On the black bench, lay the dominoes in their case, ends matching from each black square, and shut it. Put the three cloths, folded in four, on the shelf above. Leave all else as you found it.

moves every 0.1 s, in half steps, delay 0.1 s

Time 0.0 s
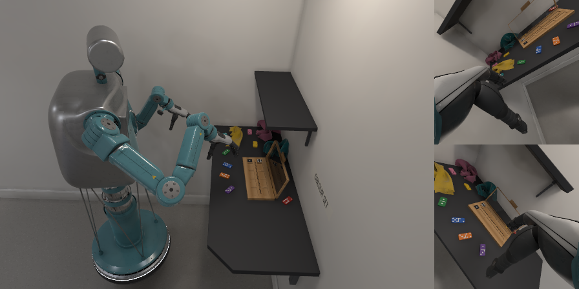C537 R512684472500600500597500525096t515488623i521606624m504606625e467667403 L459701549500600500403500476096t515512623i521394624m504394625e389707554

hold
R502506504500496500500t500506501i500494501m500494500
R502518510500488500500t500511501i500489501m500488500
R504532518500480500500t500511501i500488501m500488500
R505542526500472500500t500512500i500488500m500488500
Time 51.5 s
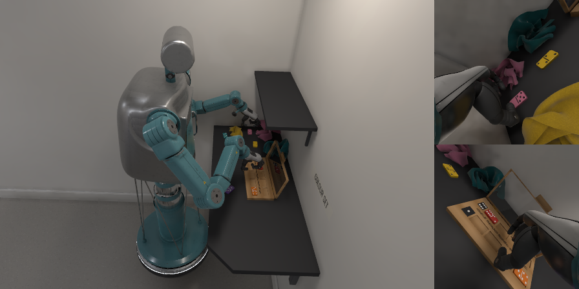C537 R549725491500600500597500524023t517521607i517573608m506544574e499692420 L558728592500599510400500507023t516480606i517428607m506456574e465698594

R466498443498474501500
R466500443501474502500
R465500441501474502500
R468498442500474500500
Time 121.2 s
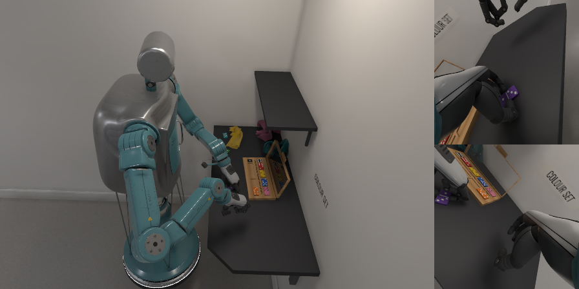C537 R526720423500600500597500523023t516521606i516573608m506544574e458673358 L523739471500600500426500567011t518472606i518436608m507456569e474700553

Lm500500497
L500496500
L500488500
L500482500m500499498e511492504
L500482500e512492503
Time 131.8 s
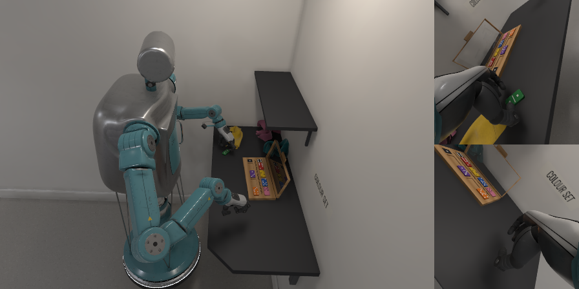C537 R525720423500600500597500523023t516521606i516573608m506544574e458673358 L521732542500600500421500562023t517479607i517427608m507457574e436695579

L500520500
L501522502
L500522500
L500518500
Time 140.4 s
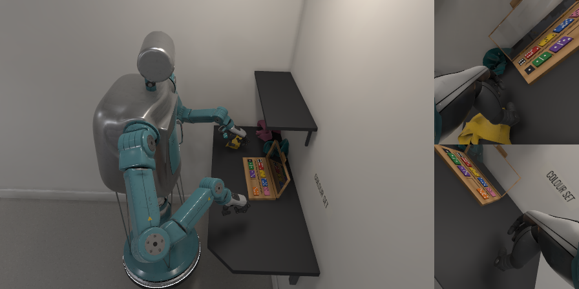C537 R525720423500600500597500523023t516521606i516573608m506544574e458673358 L536725542501600500400501493022t517479607i517427608m507457574e452697576

L491500515
L498500505
hold
L500500500
hold
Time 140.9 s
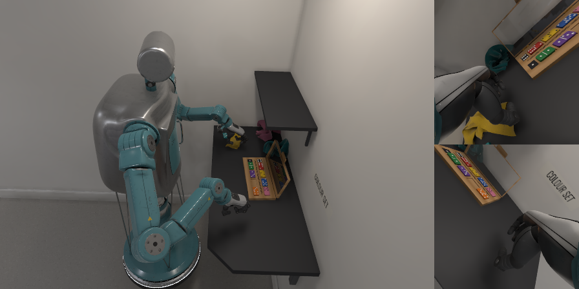C537 R525720423500600500597500523023t516521606i516573608m506544574e458673358 L534725545500600500400500492022t517479607i517427608m507457574e449696578

Le493510485
Le488522464
Le485528447
Le485528443
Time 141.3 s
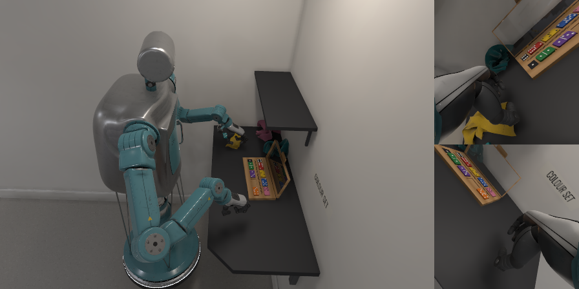C537 R526720423500600500597500523023t516521606i516573608m506544574e458673358 L534725545500600500400500492022t517479607i517427608m507457574e448698575

L500500500500500500500e490520454
Le495510478
hold
hold
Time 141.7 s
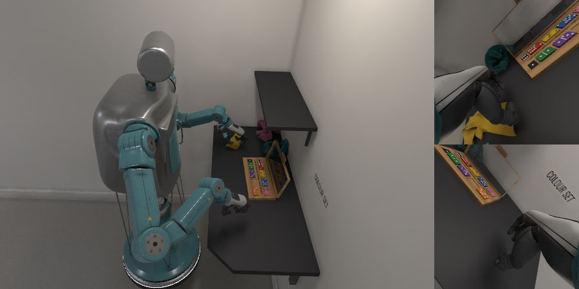C537 R526720423500600500597500523023t516521606i516573608m506544574e458673358 L534725545500600500400500492022t517479607i517427608m507457574e446702566

L494500511t500498500i500502500
L488500527t500497499i500503499
L480502544t500499500i500502500
L476502554500498500500
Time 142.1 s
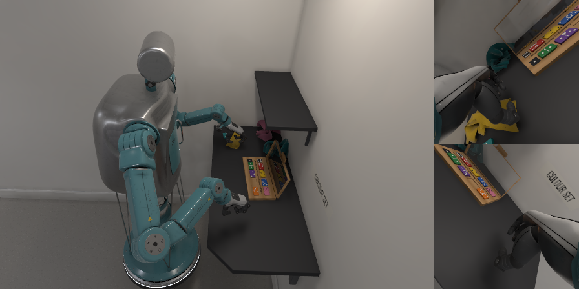C537 R526720423500600500597500523023t516521606i516573608m506544574e458673358 L533725549500600500400500492019t517477607i517429607m507457574e444702568

L474502560
L473502562
L473500562
L474500560500498500500
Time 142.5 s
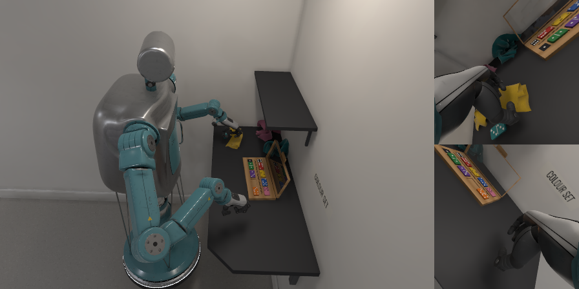C537 R526720423500600500597500523023t516521606i516573608m506544574e458673358 L527726562500600500400500491019t517477607i517429608m507457574e436698575

L474502560
L476508559
L480516557
L486524552
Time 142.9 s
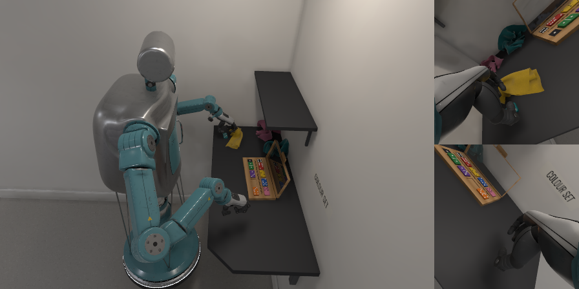C537 R525720423500600500597500523023t516521606i516573608m506544574e458673358 L522727574500600500400500490019t517477607i517429608m507457574e428693580

L491526539
L494524527
L498514514
hold
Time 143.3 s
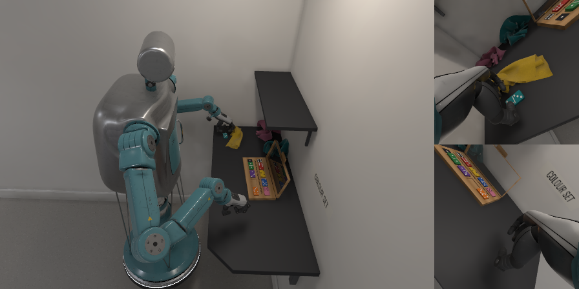C537 R525720423500600500597500523023t516521606i516573608m506544574e458673358 L520732582500600500400500490019t517477607i517429608m507457574e424690582

hold
L500500500
hold
L500504500
L500510500
L499516498
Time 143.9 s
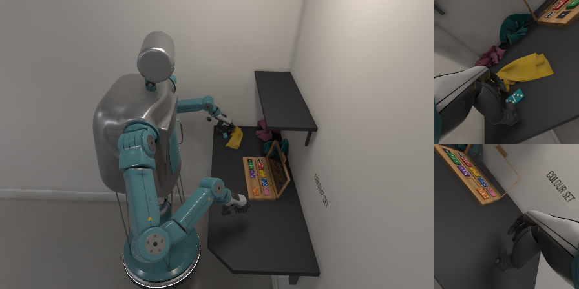C537 R526720423500600500597500523023t516521606i516573608m506544574e458673358 L520732582500600500400500490019t517477607i517429608m507457574e424690582

L501520497
L499522498
L500520500
L500516500
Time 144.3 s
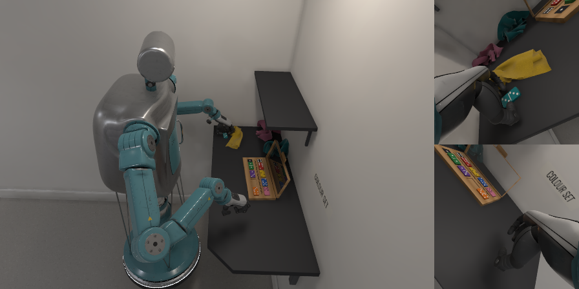C537 R526720423500600500597500523023t516521606i516573608m506544574e458673358 L520737582500600500400500490019t517477607i517429608m507457574e424691581

L500512500
hold
L500502500
hold
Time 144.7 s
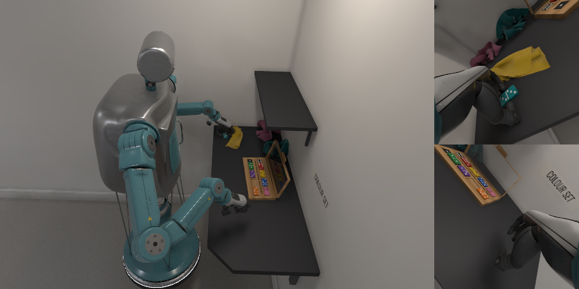C537 R526720423500600500597500523023t516521606i516573608m506544574e458673358 L520739582500600500400500490019t517477607i517429608m507457574e423692580

hold
Lt500496500i500505500
hold
Li501505500
Lt501497499i501505500
Li501505500
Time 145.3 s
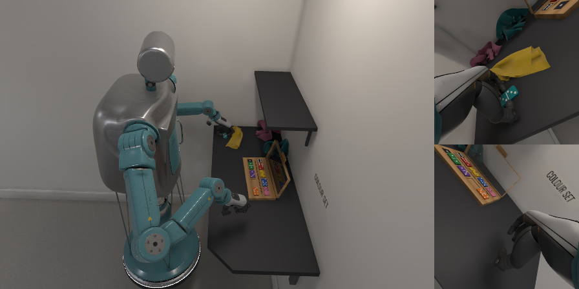C537 R526720423500600500597500523023t516521606i516573608m506544574e458673358 L520739582500600500400500490013t517474607i517435608m507457574e423692580

Lt500500499i500501500
Li500502498m500500499
Lt499498499i500503498m500500497
Lt500498499
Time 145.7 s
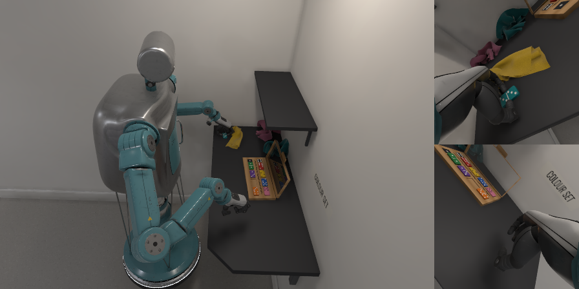C537 R526720423500600500597500523023t516521606i516573608m506544574e458673358 L520739582500600500400500490012t517474606i518437607m507457574e423692580

Lt500497499i500504499m500500497
Lt500497499m500500497
Li501504499m500500497
Lm500500497
